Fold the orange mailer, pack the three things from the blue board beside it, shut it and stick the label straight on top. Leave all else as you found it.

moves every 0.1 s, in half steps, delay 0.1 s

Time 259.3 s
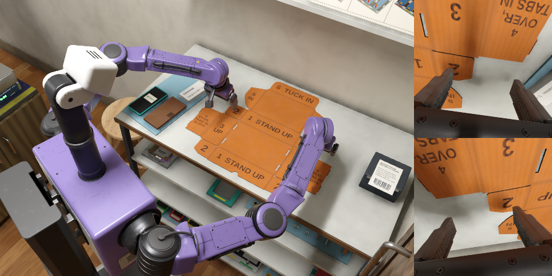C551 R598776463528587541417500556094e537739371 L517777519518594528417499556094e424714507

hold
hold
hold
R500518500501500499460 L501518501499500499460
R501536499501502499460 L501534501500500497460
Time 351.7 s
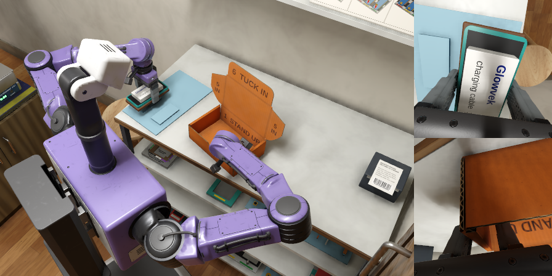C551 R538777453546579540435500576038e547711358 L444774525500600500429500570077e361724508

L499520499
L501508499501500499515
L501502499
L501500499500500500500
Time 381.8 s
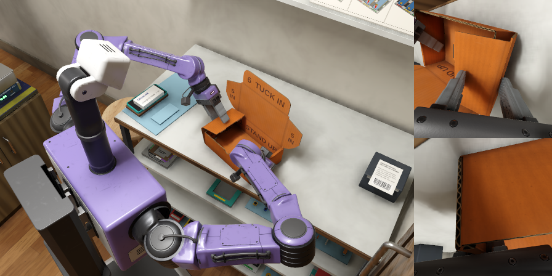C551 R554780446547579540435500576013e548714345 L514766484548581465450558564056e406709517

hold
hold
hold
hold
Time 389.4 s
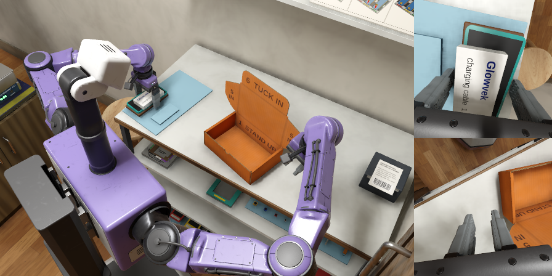C551 R563745419483597520436474573028e543705330 L443781526500600500426500567092e361724508

hold
hold
L500500500500500500497
hold
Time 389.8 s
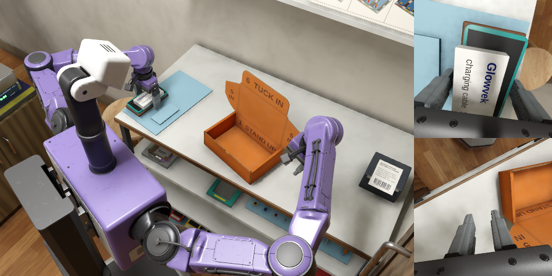C551 R563745419483597520436474573028e543705330 L443782526500600500426500567092e361724508

L500500500500500500497
L500500500500500500497
L500500500500500500497
L500500500500500500497
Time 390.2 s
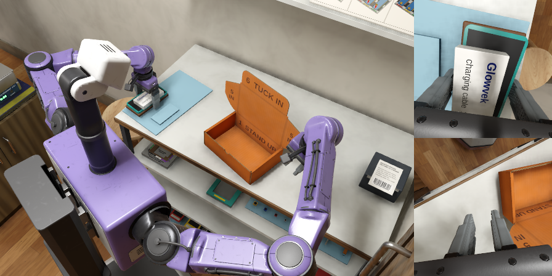C551 R563745419483597520436474573028e543705330 L443782526500600500426500567086e361724508

L500500500500500500497
L499500499500500500497
L499500499500500500497
L500500500500500500497
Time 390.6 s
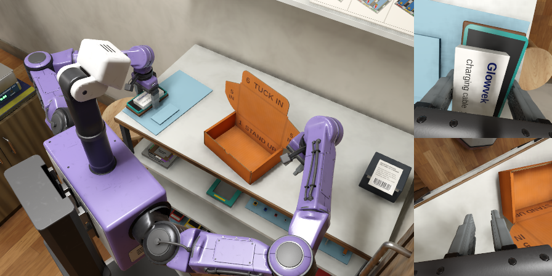C551 R563745419483597520436474573028e543705330 L443782526500600500426500567080e361724508

L500500500500500500497
hold
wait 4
L501472499
L506446497500502500500
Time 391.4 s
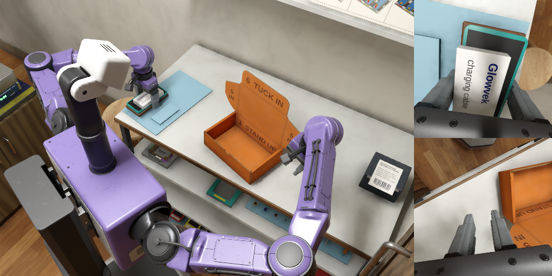C551 R563745419483597520436474573028e543705330 L443782526500600500426500567077e361724508

L520424489500514500500
L536418480500526500500
L552424471500538500500
L561432465500542500500
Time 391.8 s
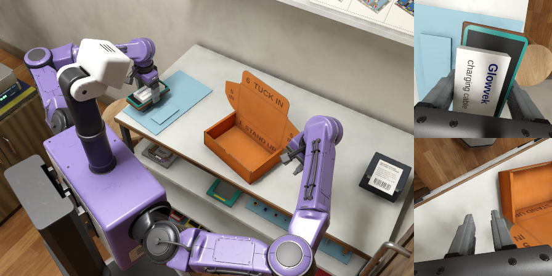C551 R563745419483597520436474573028e543705330 L446772524500600500431500572077e363719509

L565450459500544500500e559428511
L568462450500546500500e563438509
L571478445499546499500
L573488440499546499500
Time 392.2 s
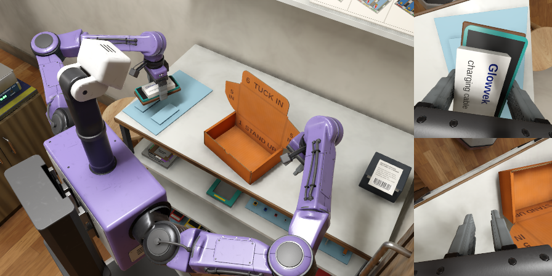C551 R563745419483597520436474573028e543706330 L455762519500600500449500586077e373706511

L573496438499546499500
L573498438501546499500
L573498438501546499500
L572496436499546499500e581478499
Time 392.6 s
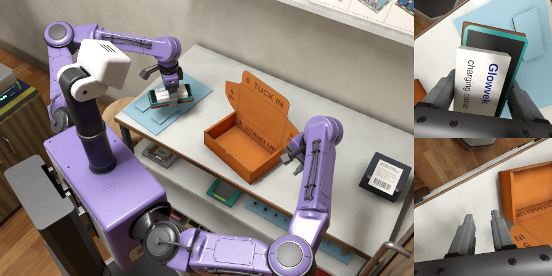C551 R563745419483597520436474573028e543705330 L470760507500600500478500598077e386697512

L572498436499546499500e582484497
L573498438499544499500e582488495
L576498438501544499500e585488489
L576498438500546497500
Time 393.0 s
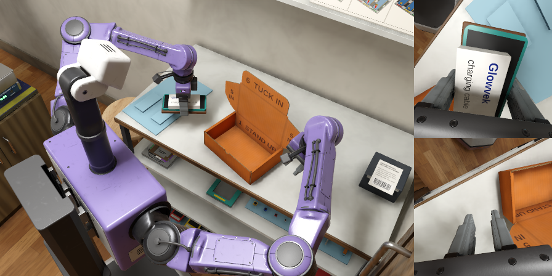C551 R563745419483597520436474573028e543705330 L481760498500600500502500600077e401693512

L576498438499546499500
L576500441499546499500
L577500442500546500500e586506478
L577502442501546499500e586512475
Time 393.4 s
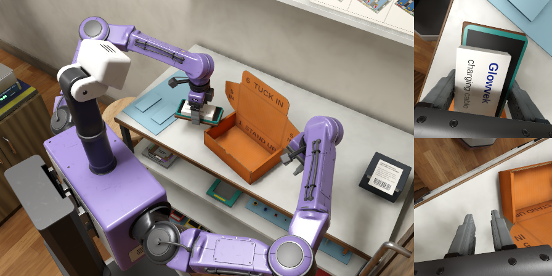C551 R563745419483597520436474573028e543705330 L496760486500600500533500595077e416692509

L577500442501546499500e583516472
L577500442500544497500
L580500442499544499500
L580502442499542499500
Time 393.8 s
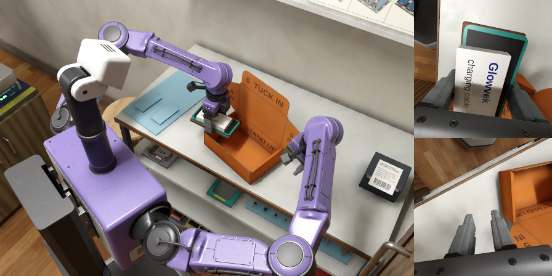C551 R563745419483597520436474573028e543705330 L508761477499600500555500584077e431694504

L574506450501534499500
L567510457500524497500e564526460
L559512467e554528464
L553514472
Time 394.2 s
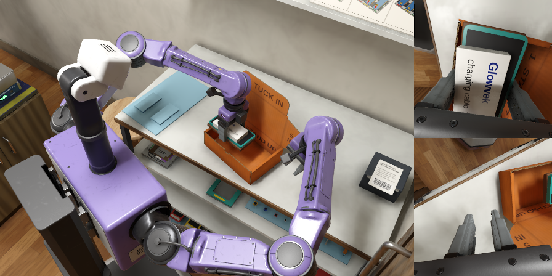C551 R563745419483597520436474573028e543705330 L523762466499600500574500567077e445697496

L536510486501500499500
L519504494501500499500
hold
hold
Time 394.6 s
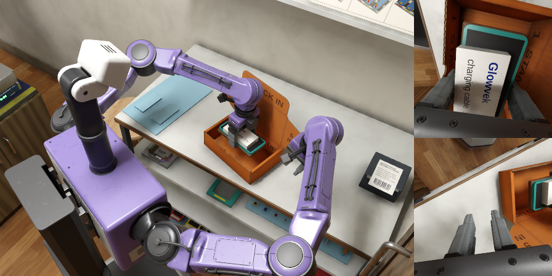C551 R563745419483597520436474573028e543706330 L530764462500600500576500566077e451700491

hold
hold
hold
L500536503
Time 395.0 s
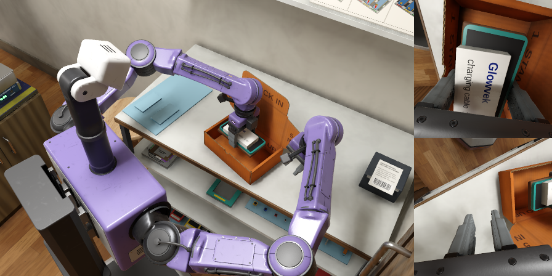C551 R563745419483597520436474573028e543706330 L530764463500600500576500566077e451700491

L501572504
L500598503500502500500e512548510
R500498503500498500528 L501592501
R497492508500484497500 L500570500
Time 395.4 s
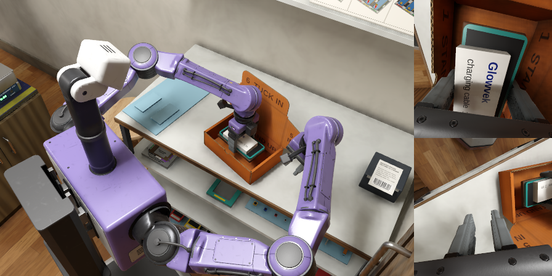C551 R563745419483597520436474573028e543706330 L530774463500600500576500565077e452705492

R491484517499470493500 L499546501
R488476525500458489500
R488474528500454489500 L499508501500500500510
R488474528502454490500
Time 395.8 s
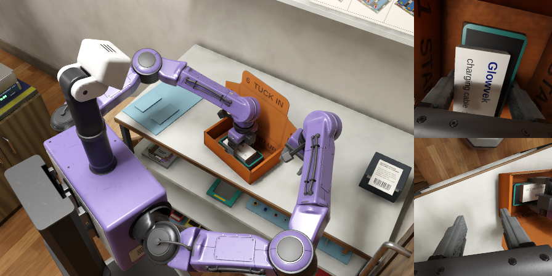C551 R562743421484597517426476563056e544704333 L530784463500600500576500565077e454710493

R489476526502454490500e504494534 L499492499
R489476526502454490500e504494537 L497458497
R489476526500454489500e503494535 L494418497499500499497
R490476528500454489500e503492538 L492386500
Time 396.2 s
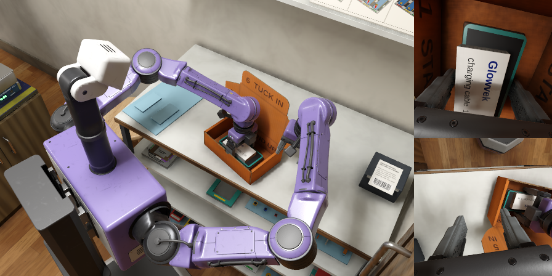C551 R560739425485598514412480542056e544702340 L530784463500600500576500565087e453709492

R493478528500454489500 L483380505500500497497
R499480528502454490500 L469392529500500497500e455448520
R503482527502454490500 L456408552500500497497e439460537
R507484529502454490500 L445420573
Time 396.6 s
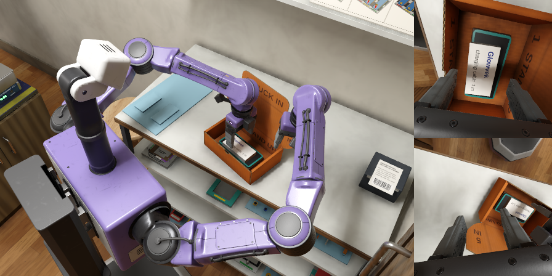C551 R559735430488599510402487512056e545701346 L527763464502600500576498565081e448699494

R512486530500454489500 L439426581499500499497
R514490530500454489500 L436428581
R519492526500454489500 L436428581499500499497e421480538
R522494526500454489500 L438426580e424484533
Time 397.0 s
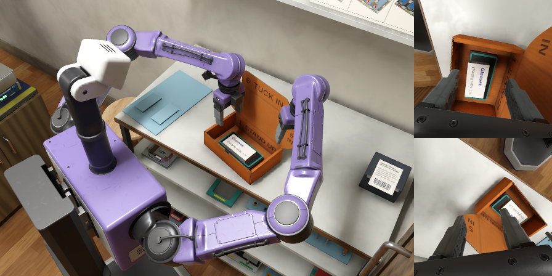C551 R561732436491599508402493484056e545700353 L517749477504600499576498565075e435693501

R524494526500456489500 L445428581500500497497e430488527
R524494529500456489500 L468434587e457490513
R524494529502454490500 L502442588500500497497e492494500
R526494528502454490500 L546456582e537502484
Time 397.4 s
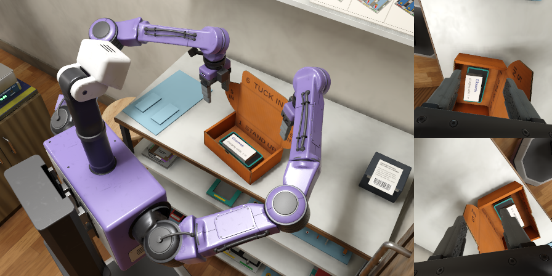C551 R564731440495600507408498461056e544701360 L508738489506600499576496565069e423691506

R527498527502456490500 L574472571500500500497e569508471
R519498518502470493500 L563488545
L536496521501500499497
R501498501
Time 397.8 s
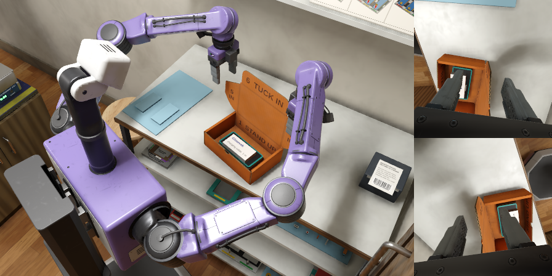C551 R568730445499600507422503438056e544703366 L516731503506600498576496565063e431691502

L499498499501498499497
hold
L500502500500500500500
hold
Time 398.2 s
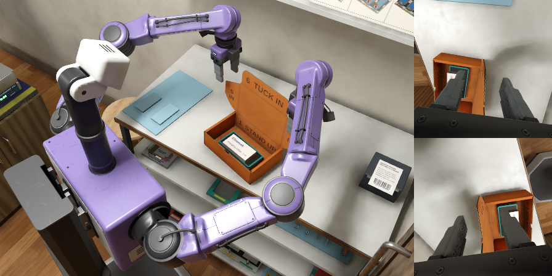C551 R569730445500600507424504435056e544703366 L518730504506600499576496565057e432691502

hold
hold
hold
R500498500
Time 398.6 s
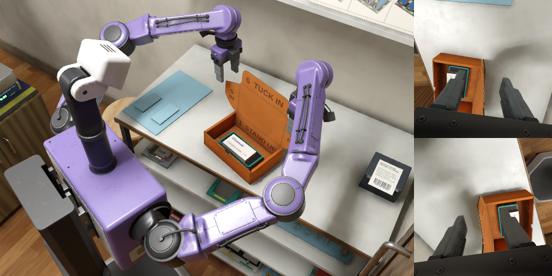C551 R569730445500600507424504435056e544703366 L518730504507600499576496565057e432692502

R500498500
hold
hold
R506514503494500505500
R514526506490500510500 L503502500
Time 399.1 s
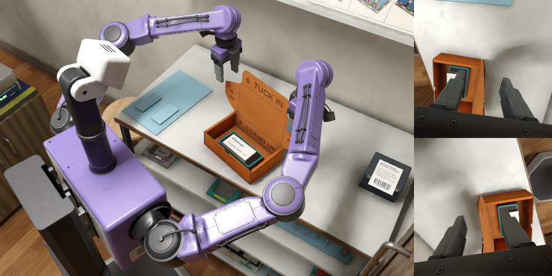C551 R569730445500600507424504435056e544703366 L518730504507600499576496565057e432692502

R514526506 L510514505494500505500
R508518506 L517530509491500511500
R501522501499500501500 L515542508
R501534499e509524495 L508546503497500506500
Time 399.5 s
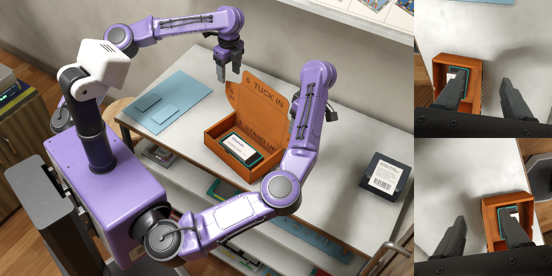C551 R571734446496600502424498435056e543704371 L519732505504600496576499565057e435693501

R500544497e512532492 L501548499
R497546500 L497546500
R499532501 L499532501
R500516500 L500516500
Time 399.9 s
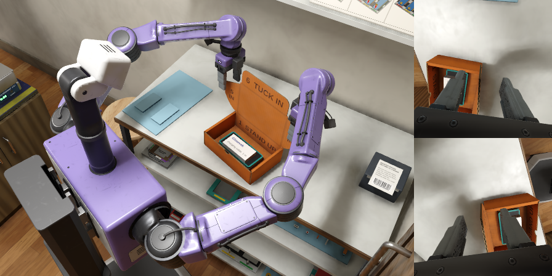C551 R571740446495600502424498435056e544708370 L520741505501600495576502565057e436696502

hold
R499500499500500500495 L499500499500500500495
hold
R499500501500500500495 L500500500500500500495
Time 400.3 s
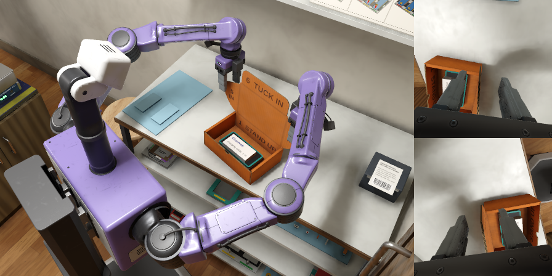C551 R571743446495600502424498435051e545709369 L520743505501600495576502565052e436697502

L500500500
R500500500500500500495 L500500500500500500495
hold
R500500500500500500495 L500498500500500500495
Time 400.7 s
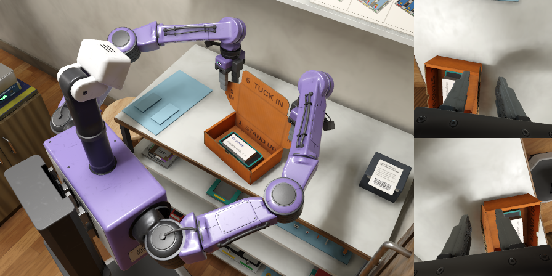C551 R571743446495600502424498435041e545709369 L520743505501600495576502565043e436697502

R500500500
R500500500500500500495 L500500500500500500495
hold
R499498499500500500495 L500500500500500500495
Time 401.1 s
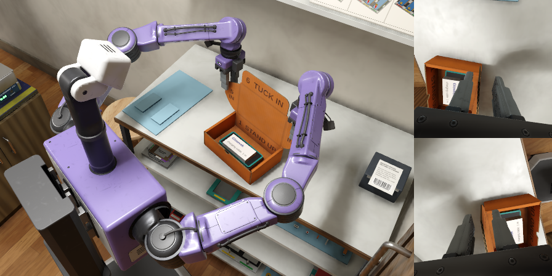C551 R571743446495600502424498435031e545709369 L520743505501600495576502565033e436697502

hold
R500498500500500500495 L500500500500500500495
R500500500
R500500500500500500495 L499500499500500500495
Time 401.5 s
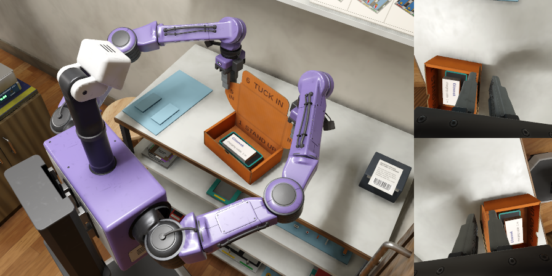C551 R571742446495600502424498435021e545709369 L520743505501600495576502565023e436697502

hold
R500500500500500500495 L500498500500500500495
L500498500
R500500500500500500497 L500500500500500500496
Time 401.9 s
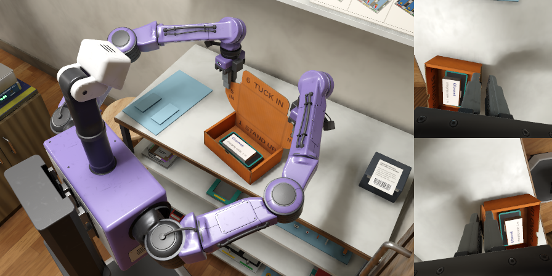C551 R571743446495600502424498435011e545709369 L520743505501600495576502565013e436697502

hold
R500500500500500500497 L500500500500500500497
hold
L500502500500500500497
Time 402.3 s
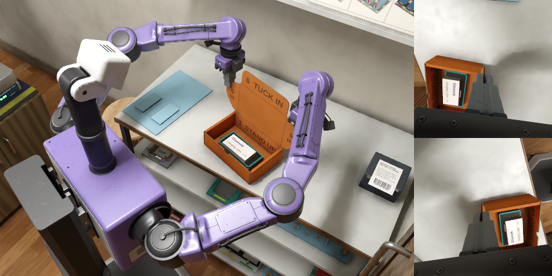C551 R571743446495600502424498435002e545709369 L520742505501600495576502565003e436697502

hold
hold
L500502500500500500504
R499500499500502500500 L500502500500498500500
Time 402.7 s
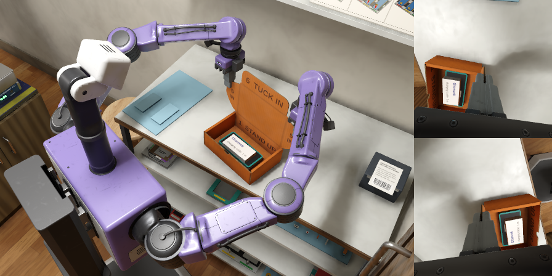C551 R571743446495600502424498435002e545709369 L520743505501600495576502565002e436697502

R493500495500516500500 L496502496500486500500
R489500491501530499500 L490502490501470499500
R483500488501542499500 L486502485501458499500e477488508
R482500489501546499500 L487502483501454499500e479486506
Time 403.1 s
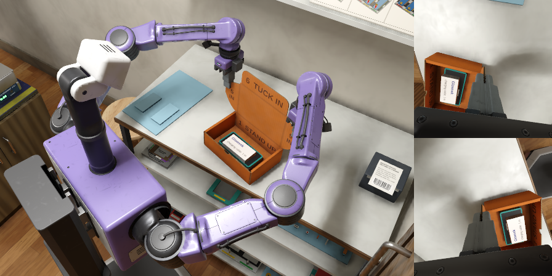C551 R569743445496600503417499444002e545709368 L519742504502600496568502573002e435696503

R481500491500548500500 L487502483500454500500e481486504
R480500494500548500500 L489502483500454500500e483482499
R480500494500546500500 L491502481500454500500e486480497
R479500495500546500500 L491502481500452500500e487480495
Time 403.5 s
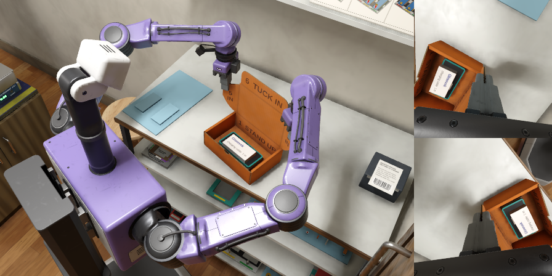C551 R566743444498600504405500469002e545706363 L517743501504600497546501589002e431693503

R479500498500546500500 L492502480500452500500e490478493
R479500498500548500500 L494502479500454500500e492480491
R479500501500548500500 L495502480501454501500e495480488
R479500501500546500500 L497502479501454501500
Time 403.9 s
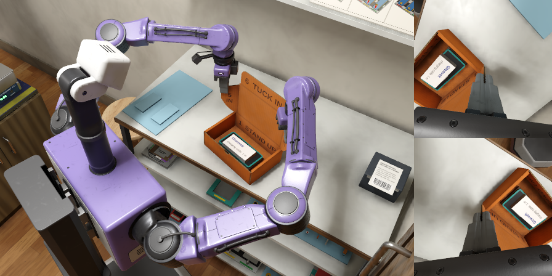C551 R562743443500600505400500497002e545704360 L516743498506600499519500598002e429689502

R480500502500546500500 L499502479500454500500
R479500503500546500500e496486496 L499502479500454500500
R479500503500546500500 L501502477500454500500
R480500505500544500500 L502502479500454500500
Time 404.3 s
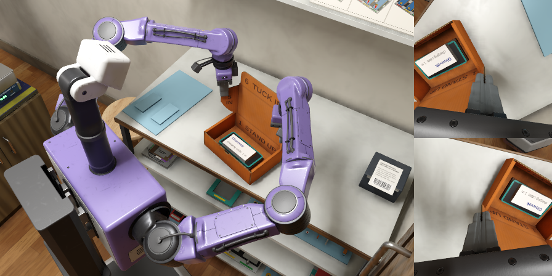C551 R559743443502600506403501525002e544701358 L515743494506600501491500600002e428686500

R481502504503538497500 L501502480501462499500
R483502502504530496500 L499504484504470496500e495488491
R484504501506526495500 L498506486505476493500
R484504501506524495500 L498506486505476493500
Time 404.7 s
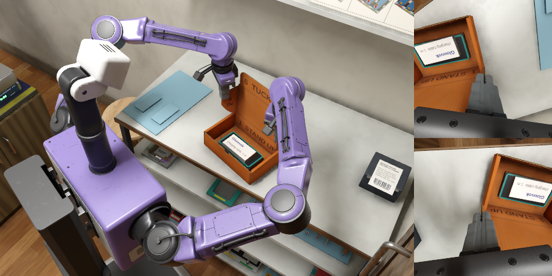C551 R556743444505600507411502546002e544698357 L515743491508600504469499595002e428682497

R486504502506524495500 L498506486505476493500
R486504502509522495500 L498506486505476493500
R486504502509522495500e500498489 L498506486505478493500
R486504502509522495500e500500489 L499506487503478492500
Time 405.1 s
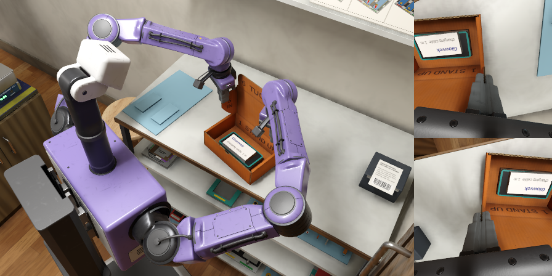C551 R553744444510599510419502558002e543697355 L515744488512599508455498589002e426679496

R486504502509524495500 L501506486503478492500
R486506502509522495500 L501506486503478492500
R486506502509522495500 L501508486503476492500
R486506502509522495500 L501508486503476492500
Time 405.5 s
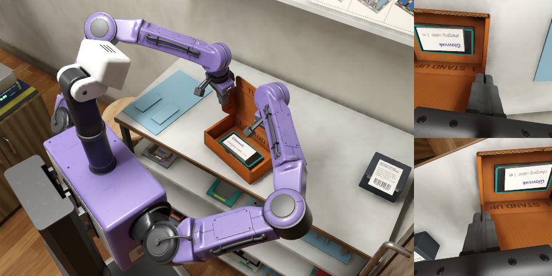C551 R551745444515598513428502569002e543696353 L515745486516598512443499582002e425677494

R487506504510522496500 L501508486503478492500
R487506504510522496500 L500508489502478490500
R488506505510522496500 L500506489502478490500e498490489
R489506502512522495500 L500508489503478489500
